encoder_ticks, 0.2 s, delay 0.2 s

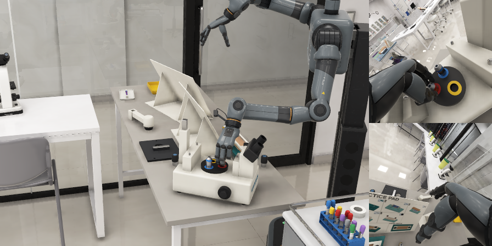R joints 97 38 -66 87 -113 87 -111, 563 66 493, 0 0 -100, 100 0 0, 96, tips 17 -13 122, 29 106 123, 6 107 125, -18 107 121. L joints -2 24 10 92 -10 -81 71, 453 555 140, 1 -2 -100, -19 -98 2, 22, tips 17 -27 123, 25 -66 125, 6 -66 125, -13 -40 66. Torso joints 845. Base. Camera 280 2343 1059, 17 -90 -39, -98 -19 2
3149,2483,1292,3041,764,3036,782,96,17,-13,122,29,106,123,6,107,125,-18,107,121,2027,2317,2166,3092,1938,1128,2861,22,17,-27,123,25,-66,125,6,-66,125,-13,-40,66,845,0,0,2048

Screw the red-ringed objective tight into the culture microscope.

3149,2485,1293,3045,765,3036,783,96,17,-13,122,29,106,124,6,107,125,-18,107,121,2015,2330,2154,3102,1948,1140,2849,16,17,-30,123,25,-62,125,6,-63,124,-13,-40,66,845,0,0,2048
